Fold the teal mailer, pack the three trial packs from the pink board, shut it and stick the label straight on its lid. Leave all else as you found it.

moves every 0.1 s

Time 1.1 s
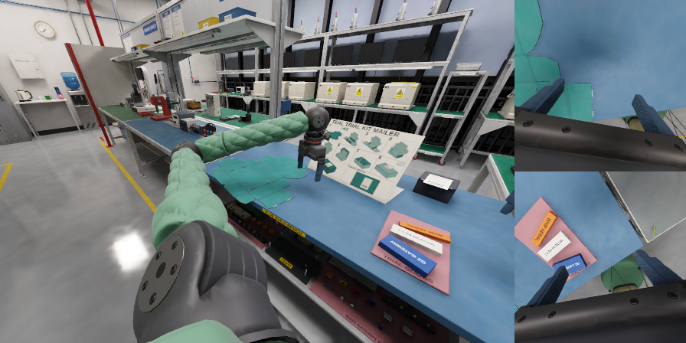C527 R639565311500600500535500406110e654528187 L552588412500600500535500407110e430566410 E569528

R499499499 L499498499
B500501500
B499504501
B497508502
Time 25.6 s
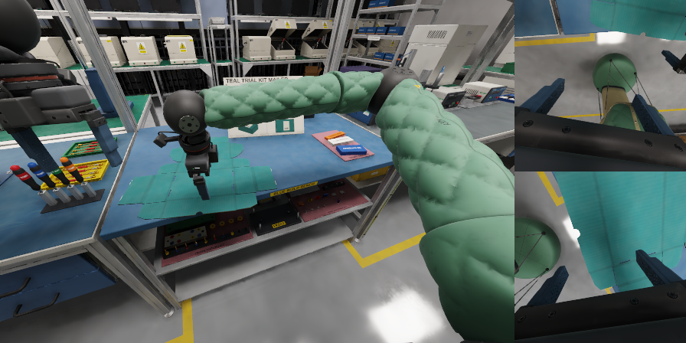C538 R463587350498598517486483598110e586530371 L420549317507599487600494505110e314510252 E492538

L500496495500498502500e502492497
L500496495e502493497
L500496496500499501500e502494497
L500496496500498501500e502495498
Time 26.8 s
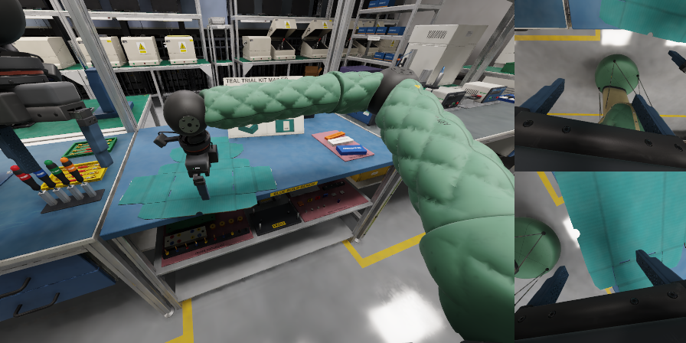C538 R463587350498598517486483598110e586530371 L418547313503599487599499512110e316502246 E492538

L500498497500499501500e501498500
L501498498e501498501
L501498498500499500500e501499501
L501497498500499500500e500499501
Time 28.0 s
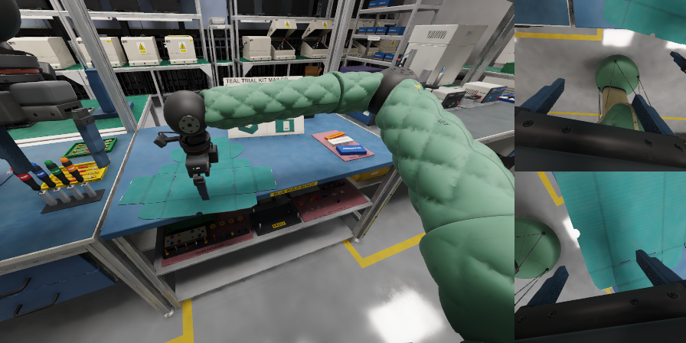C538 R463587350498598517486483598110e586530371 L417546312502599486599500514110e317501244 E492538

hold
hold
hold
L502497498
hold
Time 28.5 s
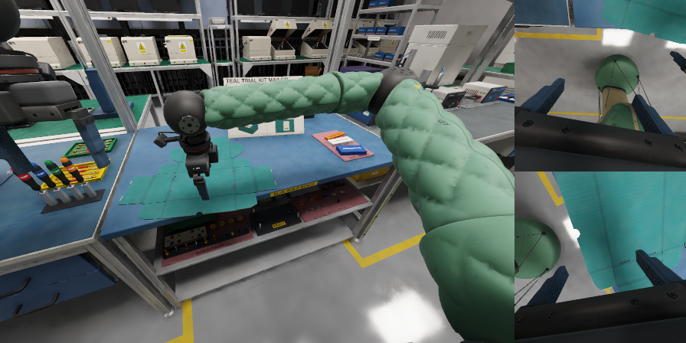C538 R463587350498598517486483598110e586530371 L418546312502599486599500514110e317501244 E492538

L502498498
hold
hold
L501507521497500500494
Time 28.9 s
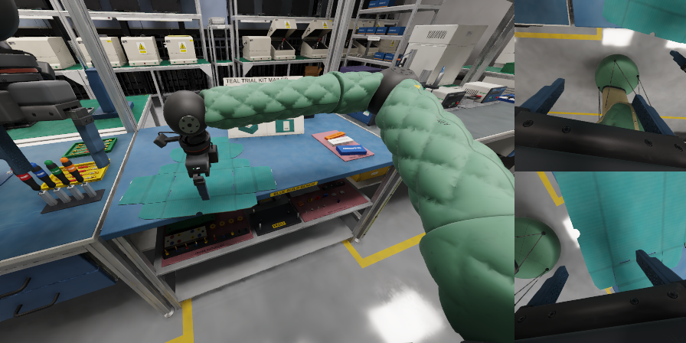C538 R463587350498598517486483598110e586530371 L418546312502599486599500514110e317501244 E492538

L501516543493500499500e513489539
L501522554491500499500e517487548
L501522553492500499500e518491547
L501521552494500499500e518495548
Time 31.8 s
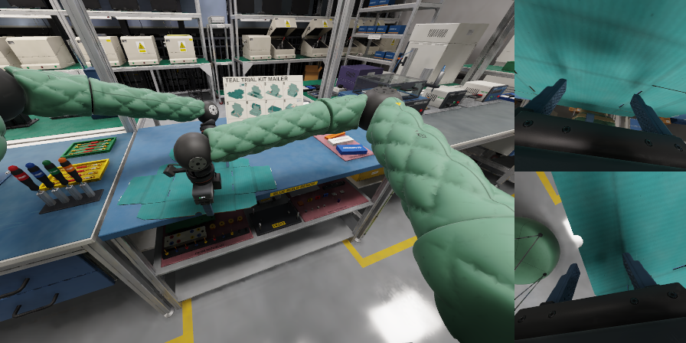C538 R463608347498599517486483598070e583542372 L456608392509581442599500514104e371520335 E492538

L500498499
hold
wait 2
R501503499 L501505499500500501500
R501508499 L502511499
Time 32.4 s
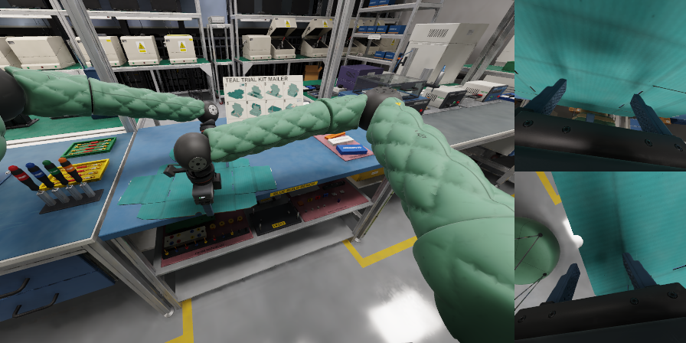C538 R463609347498599517486483598070e583542372 L456608392508581442599500514104e371520335 E492538

R501511499 L502512499
R501509499 L501509499
R500505499
hold
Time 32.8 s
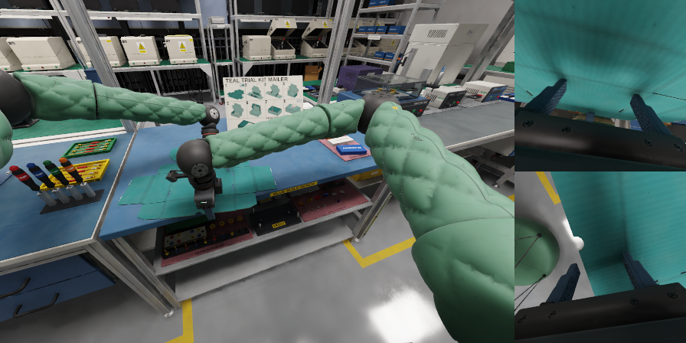C538 R463613347498599517486483598070e583545373 L456611392508581441599500514104e371522336 E492538

hold
hold
R501498500 L500507499
R501498501 L500508499
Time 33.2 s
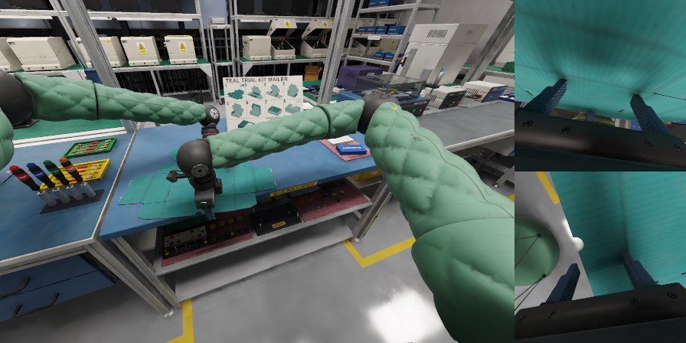C538 R463613348498599517486483598070e583545373 L456611392508580441599500514104e371522337 E492538

R500498507
R499498512
R499496510
R500492506
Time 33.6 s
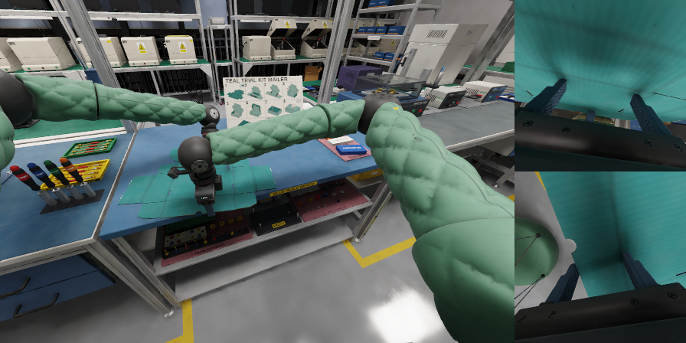C538 R462613351498599516486484598071e584545373 L456611393508580441599500514104e371523337 E492538

R500487505
R500483505
R499480507
R499479510502500501500
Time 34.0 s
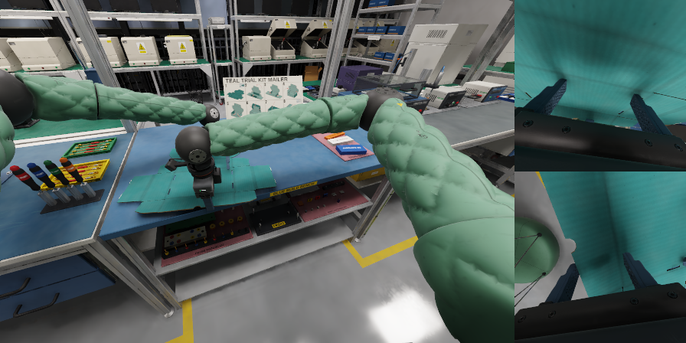C538 R462606352498599516486484598072e584542373 L456611393508581441599500514104e372523337 E492538

R499477515505500501500 L501509496
R498476520508500501500
R497478524510500502500e503485498
R497482526511500502500e503487498
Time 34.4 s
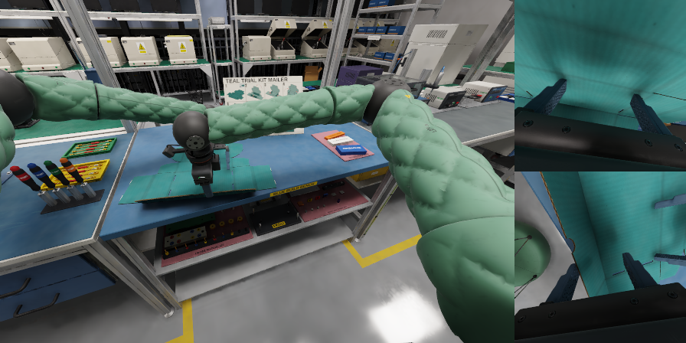C538 R461598359496597525486475596071e585537372 L456612393508581442599500514104e372523337 E492538

R496487529511501502500e500489498
R496493529511500502500
R496499528510500501500
R497505527509500501500
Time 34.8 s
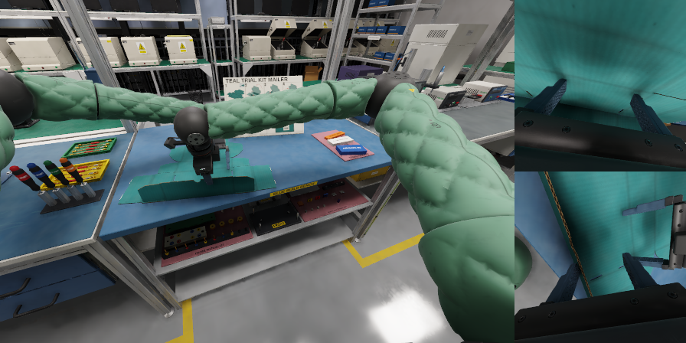C538 R459595371495593537487463592070e585532371 L456611393508581442599500514104e372523337 E492538

R497509524507500501500
R498512519
R499513515
R500512510500500500500
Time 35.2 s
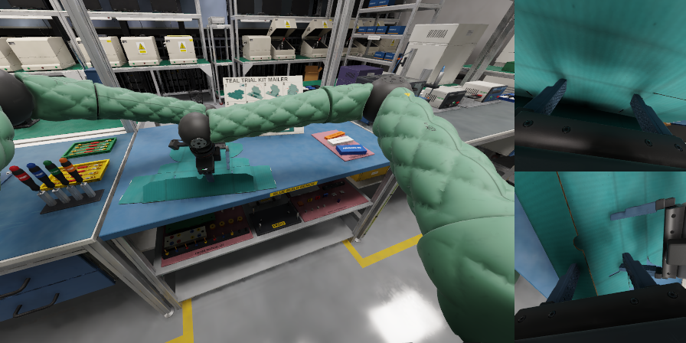C538 R458599378494591541487459590070e585535371 L456611393508581442599500514104e372523337 E492538

R500508505
R501504502500500500500
R502496495496500500500
R503488488490500499500
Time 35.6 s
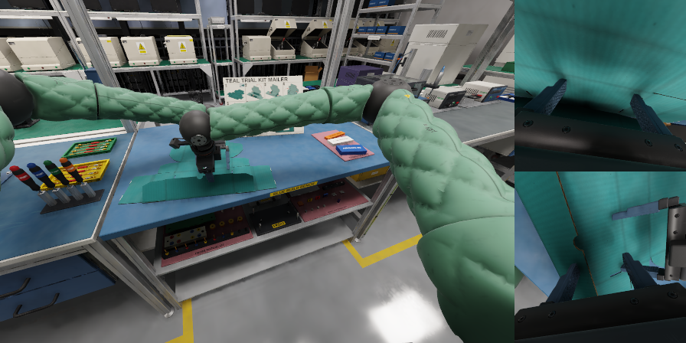C538 R458600378494593537487463592070e586536372 L456611393508581442599500514104e372523337 E492538

R504485478486500498500
R505486471485500497500e498499500
R505490467487500498500
R505491466488500498500
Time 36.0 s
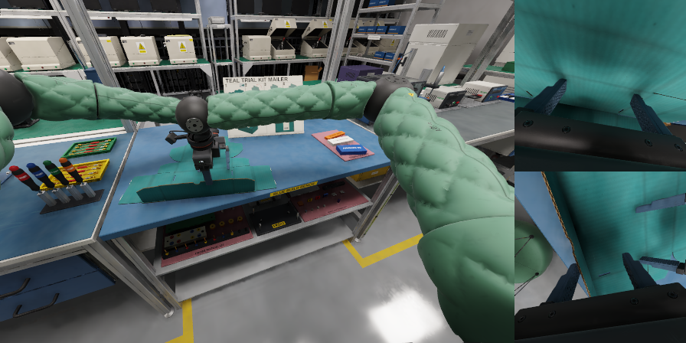C538 R460595365497599515486484598070e586535371 L456611393508581442599500514104e372522337 E492538

R504486473490500498500
R502478484492500499500
R501483493
R501493497498500500500
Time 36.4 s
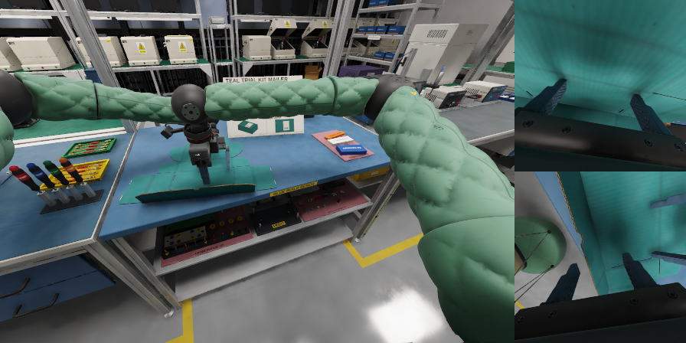C538 R461589360499600506486494599070e586534371 L456611393508581442599500514104e372522337 E492538

hold
hold
hold
R498498513504512502534 L501499497
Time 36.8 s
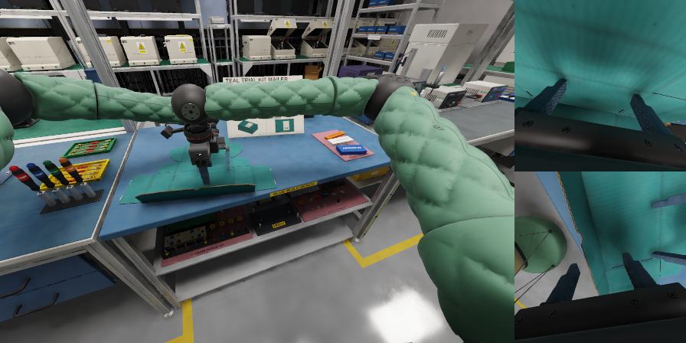C538 R461589360499600506487494599070e586534371 L456611393508581442599500514104e372522337 E492538

R494497528507523505500e500497499 L499490503501502499460e505499503
R493497534509528506500 L489484524506511495460e508500505
R493496535510529507500 L479481546512521490460e510506508
R492499535510528507500 L475484556514526488460e511513510
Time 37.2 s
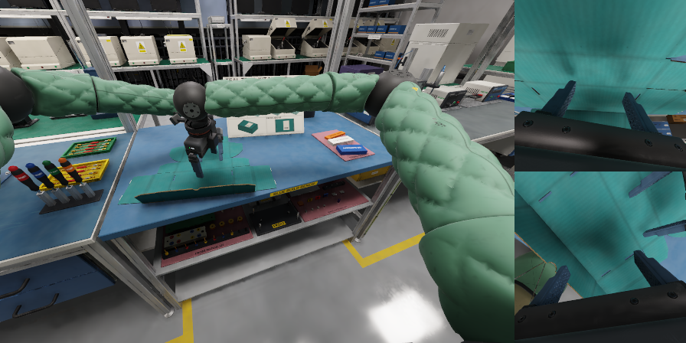C538 R458588374495598520529482594104e586531370 L450606405506586449599490494066e372521336 E492538

R491502537509528508500 L475485559515528487474e513515512
R489506538508527510500 L478488558514529488500e517515514
R488509539508527511500 L481492556513529490500e522516516
R487512540507527512500 L485495555513530492500e526519518
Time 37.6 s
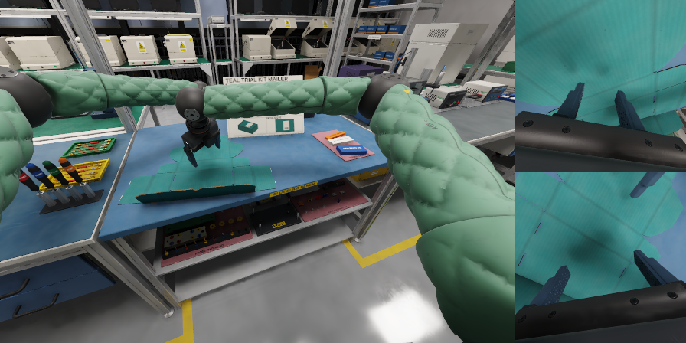C538 R453591391493594533566479572104e583533371 L441602430503593464585479451051e377525340 E492538

R486514541507527512500 L488498553513531493500e529520519
R486515541507527513500 L490501551513532494500e531519519
R486516542508527513500 L492501552513532494500e534522520
R487517540507525512500 L493502552512531494500e537524519
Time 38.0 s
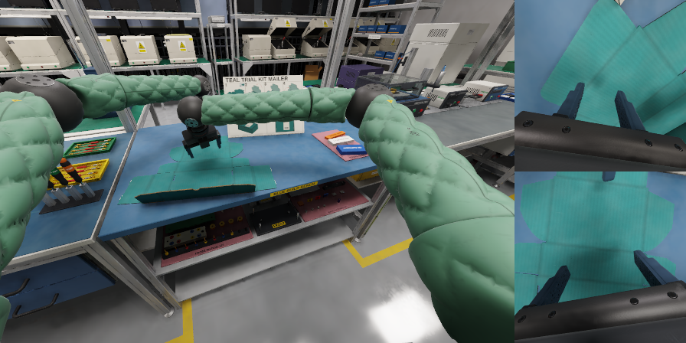C538 R447598409492589545591488539104e577540372 L437602452500598480552483416051e386530345 E492538

R487518538506523512500 L494504548512531495500e536525518
R489522534505519510500 L497512530510529496500e523524512
R491525529503514508500 L500521512508524497500e508524506
R494517517502507505500 L500517502505515499500e504519503
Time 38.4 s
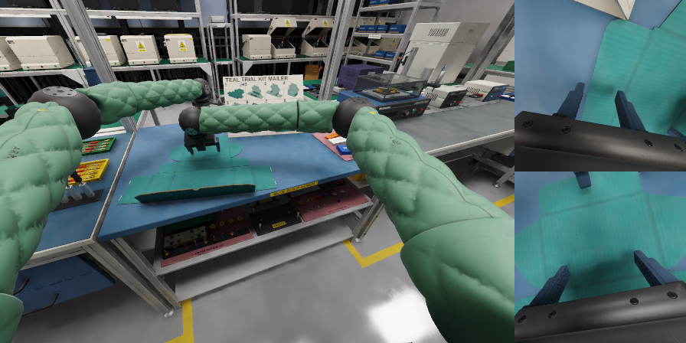C538 R442608422493586551599499515104e571549374 L436609463501600492516492402051e392536348 E492538

R498505505 Le509514505
L501498498501501500500
hold
R501500499500500500500 L501500499
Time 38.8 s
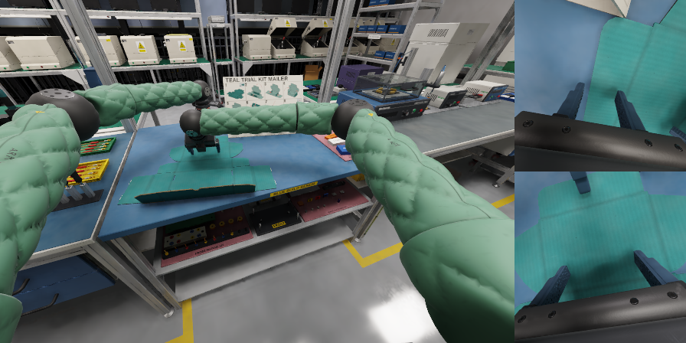C538 R442608423492585552599500514104e570550374 L436609463501600493514493401051e390537348 E492538

R500507499 L501507499
R500513499 L502513498
R500511499 L501510497500500499500
R500506499 L501502496
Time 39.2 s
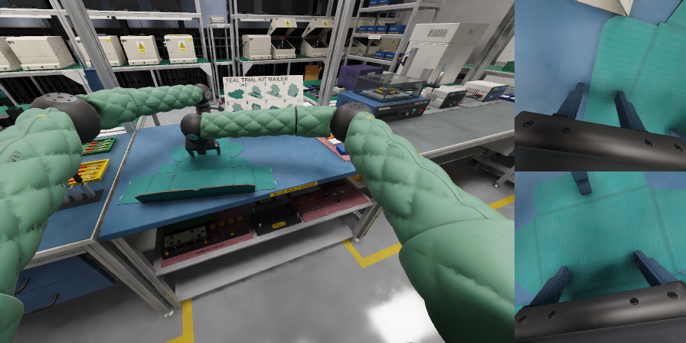C538 R442611423492585552599500514104e570552374 L436613463501600493514493401051e390539348 E492538

R500506499500501500500 L502502490
L503502485e498501498
L502499487e501503501
L502495492e507504503
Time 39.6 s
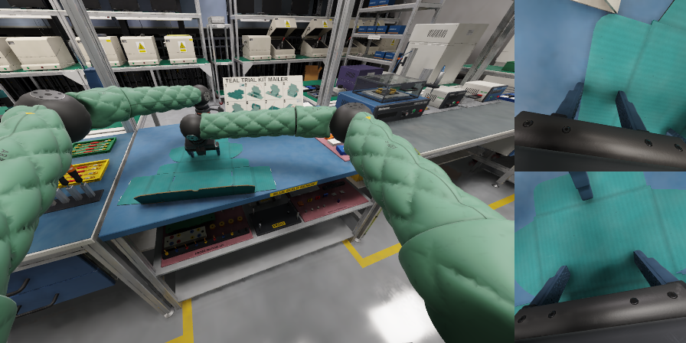C538 R442611422493585553599500514104e570552374 L437613460501600495514495401053e386537347 E492538

L502490493496500500500e511504504
L502484493494500499500
L502481491492500499500
L502480489490500499500
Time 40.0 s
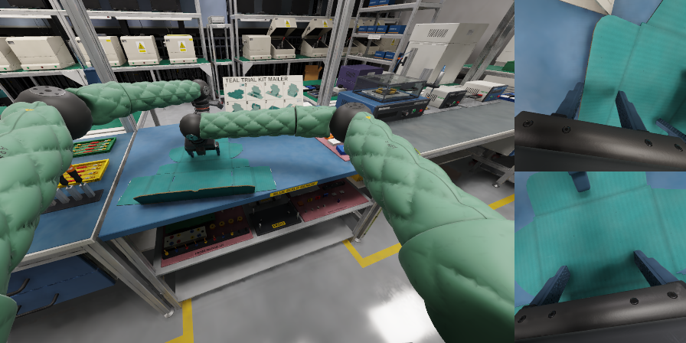C538 R441611422493585552599500514104e570552374 L437608459502599490514490401053e387536347 E492538

L503478486488500499500
L504478482488500499500
L504481477487500498500
L504484473486500498500e512503505
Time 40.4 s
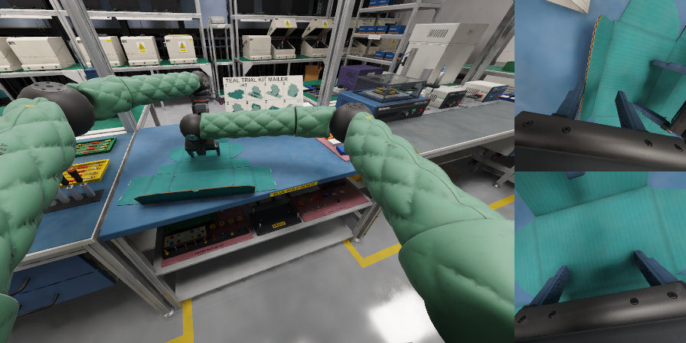C538 R441611423493585552599500513104e569553375 L438597452504597474514474404052e390534348 E492538

L505491471486500498500
L505497469486500498500
L505504470487500498500
L505510471489500498500
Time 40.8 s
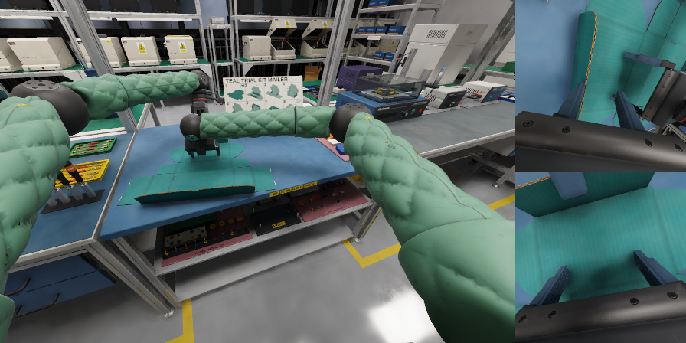C538 R441612423493585552599500514104e569553375 L439594443506592461513460409050e387533347 E492538

L505517474
L504520480498500499500e491512498
L501509495506500501500e494500497
L499497509514500502484e495494497
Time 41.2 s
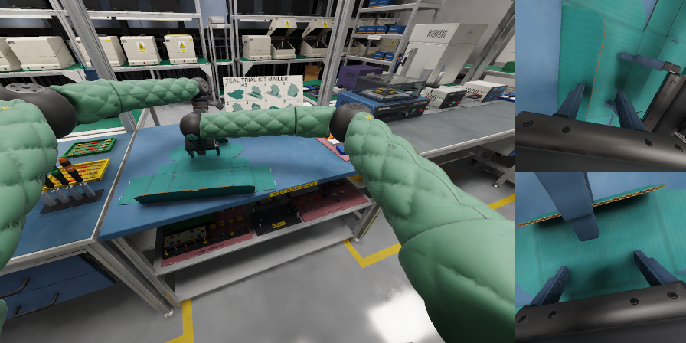C538 R441611423493585552599500513104e570553375 L440599437505593463513462408051e382534344 E492538

L498499516517500502500e496495497
L497506518518500502500
L497511520519500503500
L497511520517500503500
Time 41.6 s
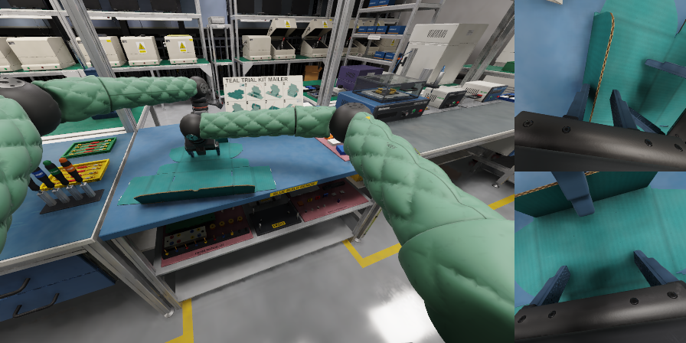C538 R441611423493585552599500513104e569553375 L439602445502599488514488402035e377530341 E492538

L497507522503500501500
L497503524489500499465
L500501517489500498500
L501499504496500499500
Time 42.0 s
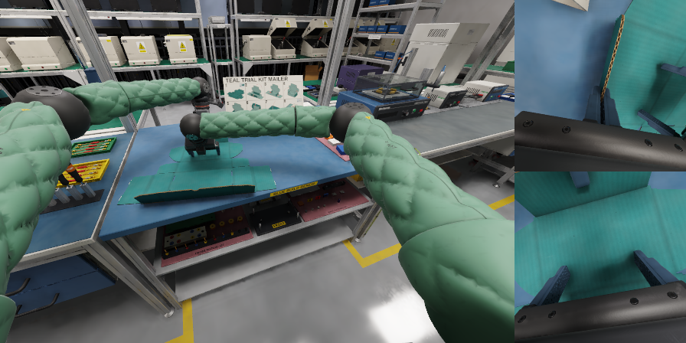C538 R441611423493585553599500513104e569553374 L438604452503598479514479403002e386536347 E492538

L499498499
hold
hold
R501497500
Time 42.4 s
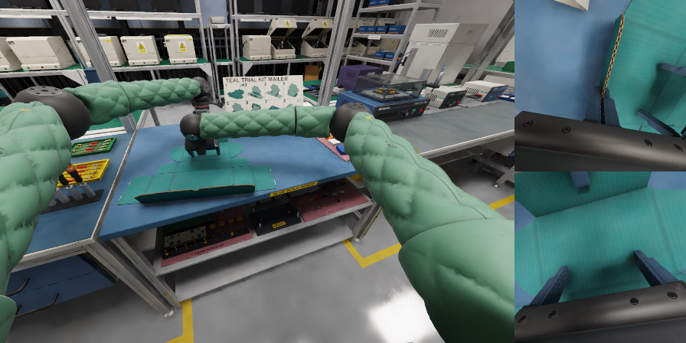C538 R441611423493585553599500514104e570553374 L438604452503598480514479403002e387536347 E492538

R505489498499498499500
R521485488496488495500
R540485475492477491500e540488495
R550489469491472489500e550489492
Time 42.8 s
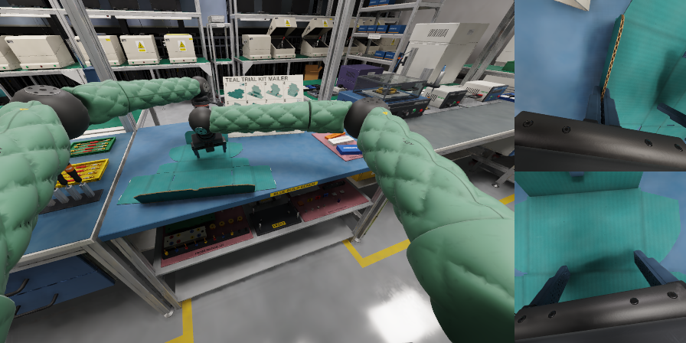C538 R450607418491588547595494530104e579549373 L438604452503598480514479403002e387535346 E492538

R549491469491470490500e550493490
R544496471492469492500e546500489
R542498473493468493500e547503487
R541501474494468495500e546506485
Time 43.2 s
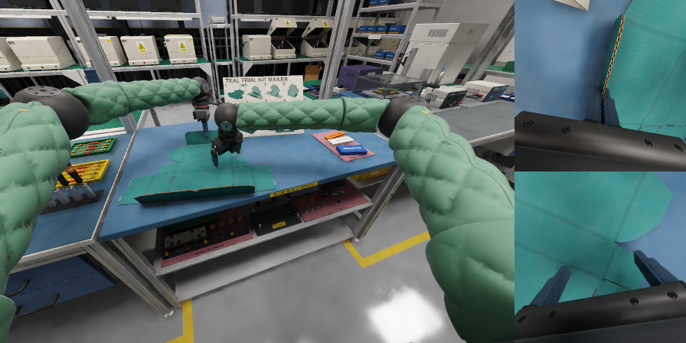C538 R468606406484594531572489569104e601546368 L438604452503598480514480403002e386535346 E492538

R541502474494467495500e544507484 Le512507506
R541501474494467496500e540509484
R541500473494467496500e539508483
R541502473494468496500e535509483
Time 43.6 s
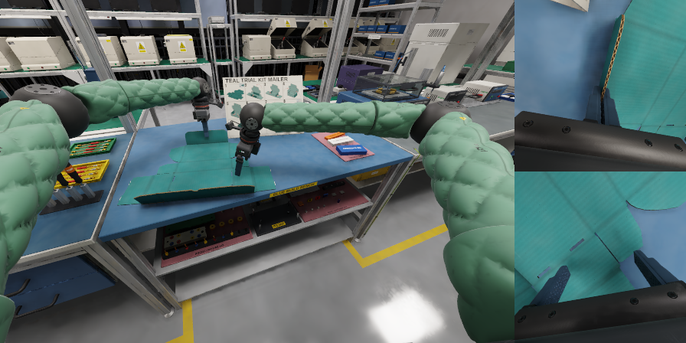C538 R487607394479597513525493596104e620547360 L438604452503598480514480403002e386534346 E492538

R539503473495468496500e532507483
R533507474495472498500
R525512476495477499500
R514513484496486500500
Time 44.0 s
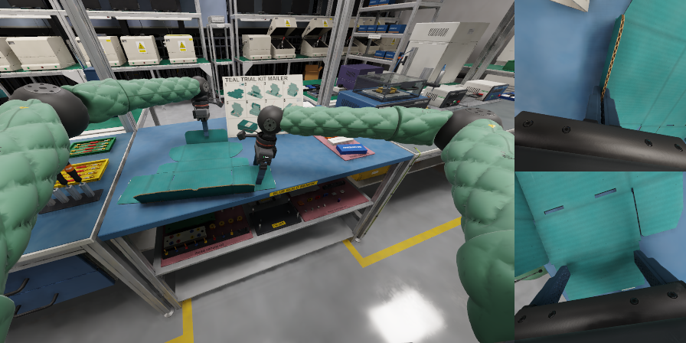C538 R500610384479598498488499599104e632549353 L438603452503598480514480403002e386534346 E492538

R505511493 L499497499
R500508498 L499488498499500500500
R499507499500500499500 L499476497
L500462493502500500500e501486497
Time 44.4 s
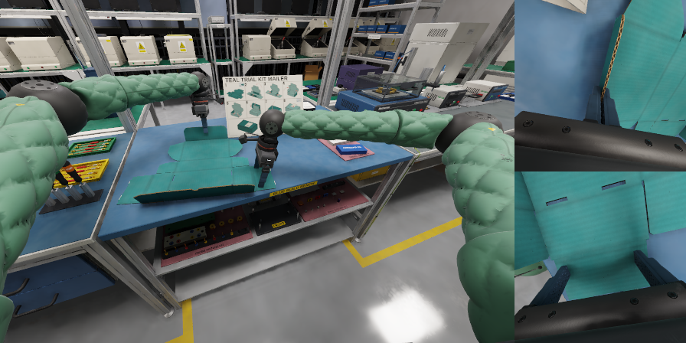C538 R501612384479598497486500599104e633551352 L438597452503598479514479403002e386533346 E492538

L501454488507500501500e490476491
R499507499 L502447481510500502500e480471484
L502449476511500502500e477472481
L503449470511501501500e474471477
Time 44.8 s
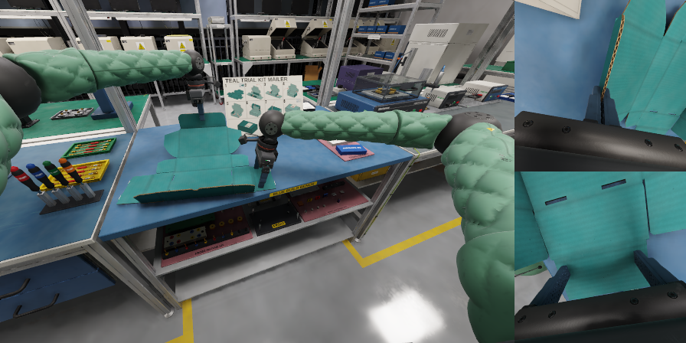C538 R501612384479598497486500599104e633551352 L439577444501600495514495401002e376519338 E492538

L504452465510501501500e474474475
L505456460509500501500e475477475
L506460457509500501500e476478474
L506465453508501501500e476481473
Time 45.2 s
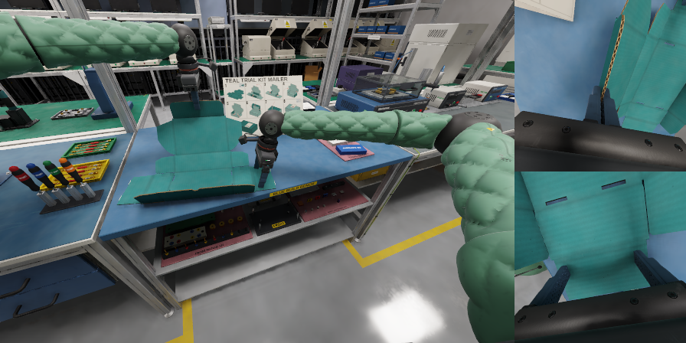C538 R501612384479598497486500599104e633552353 L441560428499599510514511402002e363506325 E492538

L506469450508501501500e477483473
L506476449507500501500e478487474
L507480446506500501500e479489474
L508486444505501501500e481491475
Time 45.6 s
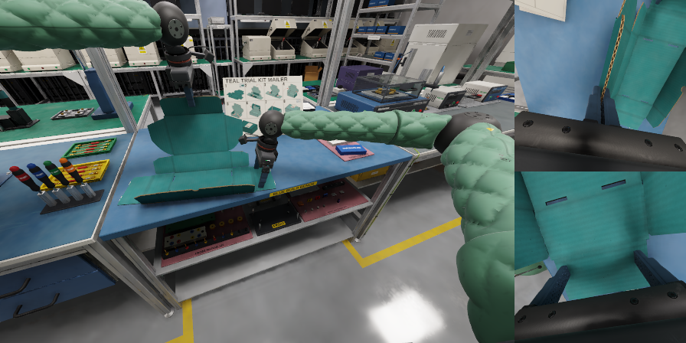C538 R501612385480598497486500599104e633552353 L444550406497597522514523404002e352499311 E492538

L508492444505501501500e482494477
L508498444504501501500e483497479
L507504444503500501500e484499481
L507510446502500501500e486502484
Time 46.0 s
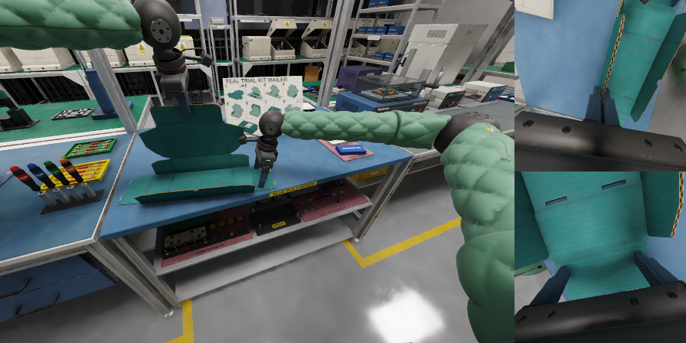C538 R501613385480598497486500599104e633552353 L447550383496595530514531406002e343496300 E492538

L507515447501501501500e488503486
L506521449501501501500e489505489
L506526452e491506493
L505531456e493509498
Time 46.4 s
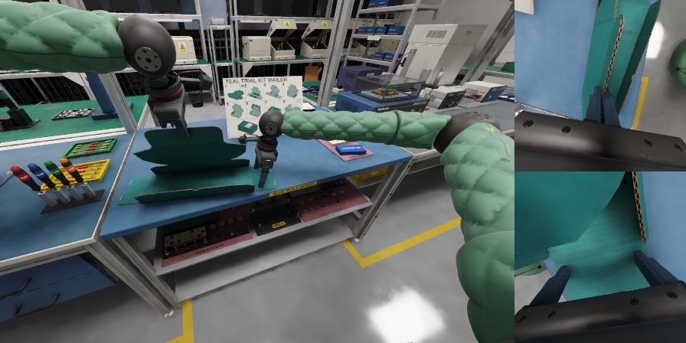C538 R501612385480598497486500599104e633552354 L450557364496594533513534407002e338496294 E492538

L505533461e495510501
L504533468e497511505
L503532474497500500500e498512507
L501524483
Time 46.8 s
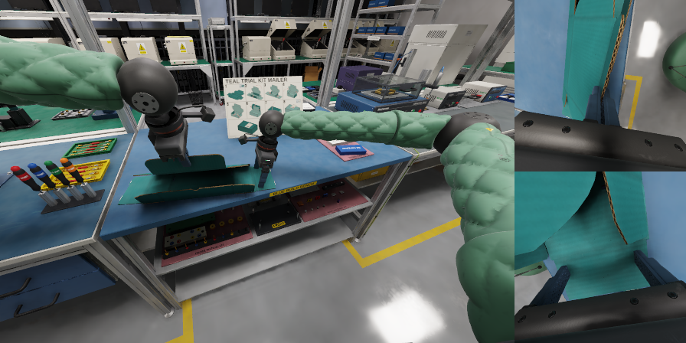C538 R501612385480598497486500599104e633552354 L452572349496595532514532406002e336500294 E492538

L500513491
L500505496
hold
hold
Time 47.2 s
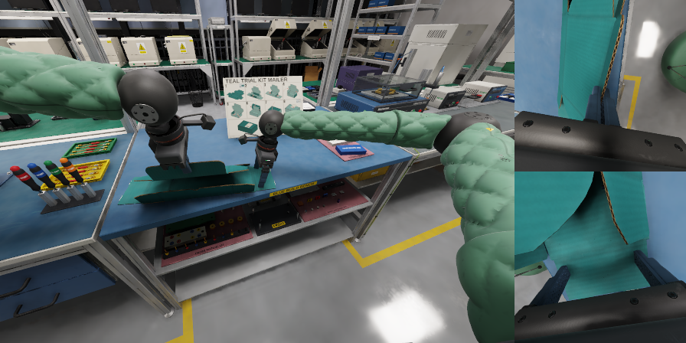C538 R501612385480598497486500599104e633552354 L452574348497595532514532406002e335501294 E492538

hold
hold
L499499500500500501500
L499497501502500502500
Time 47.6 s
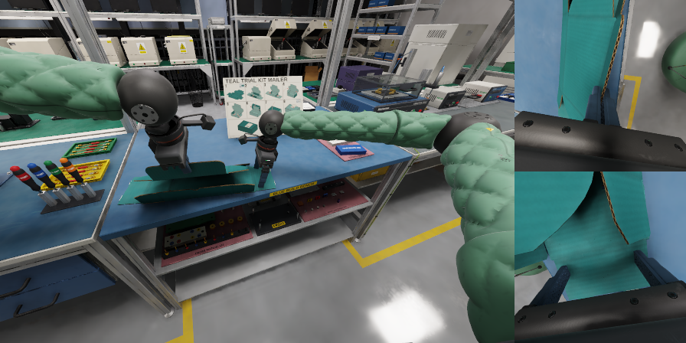C538 R501612385480598497486500599104e633552353 L452574347497595532514532406002e335501294 E492538

L498486509508500502500
L497474519514500503500
L495467528519500504500e503488495
L494467535521500504500e503490497
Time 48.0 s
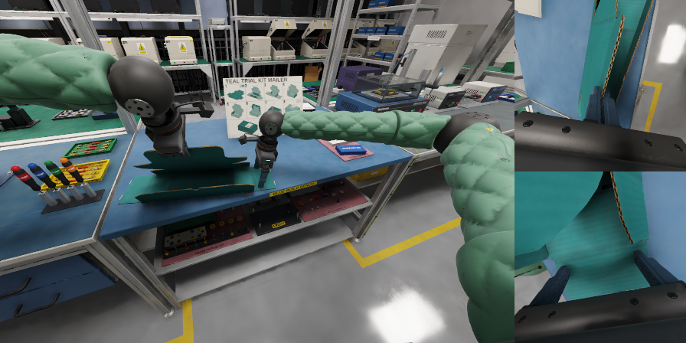C538 R500612385480598497486500599104e633552354 L451564356493585552512553416002e336497292 E492538

L493470542521500504500e503495501
L493475547521499504500e504500507
L492482551522499503500e504506510
L491488553522499503500e504510514
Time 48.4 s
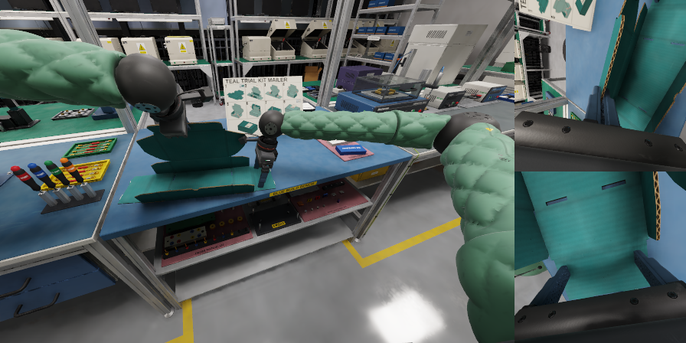C538 R500612385479598497486500599104e633552354 L448553375490564576509577437002e337496292 E492538

L491495555521500503500e505515519
L491502556520500503500e505520523
L491509555521499503500e507525527
L491515553520499503500e508529529
